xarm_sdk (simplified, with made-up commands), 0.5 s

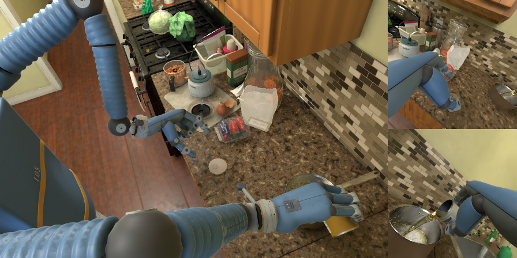R 940 -374 1075, 67 -22 -71, 70 -14 70, 72, tips 27 24 198, 37 121 200, 7 122 199, -22 120 193. L 666 67 1068, 52 -58 -62, -74 -67 0, 66, tips 26 -12 198, 27 -138 200, 11 -70 120, -18 -64 106. Camera 525 -594 1914, 13 65 -75, 93 -34 -13
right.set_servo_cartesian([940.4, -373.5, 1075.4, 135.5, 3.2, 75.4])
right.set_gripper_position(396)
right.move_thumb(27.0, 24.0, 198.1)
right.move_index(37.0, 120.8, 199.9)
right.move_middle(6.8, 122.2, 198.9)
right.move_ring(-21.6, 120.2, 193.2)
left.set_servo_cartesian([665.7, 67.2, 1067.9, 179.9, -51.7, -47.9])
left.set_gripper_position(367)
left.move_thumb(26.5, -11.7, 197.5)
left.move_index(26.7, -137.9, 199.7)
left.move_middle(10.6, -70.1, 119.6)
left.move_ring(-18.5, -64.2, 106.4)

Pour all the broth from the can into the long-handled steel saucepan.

right.set_servo_cartesian([940.4, -353.8, 1082.1, 131.3, 22.4, 74.1])
right.set_gripper_position(314)
right.move_thumb(29.6, 65.2, 190.0)
right.move_index(36.6, 95.0, 194.9)
right.move_middle(7.0, 112.7, 196.8)
right.move_ring(-21.3, 116.0, 192.6)
left.set_servo_cartesian([665.8, 66.9, 1068.0, 179.9, -51.8, -47.9])
left.move_thumb(26.3, -12.0, 197.6)
left.move_middle(11.1, -69.8, 119.8)
left.move_ring(-18.5, -64.9, 106.0)
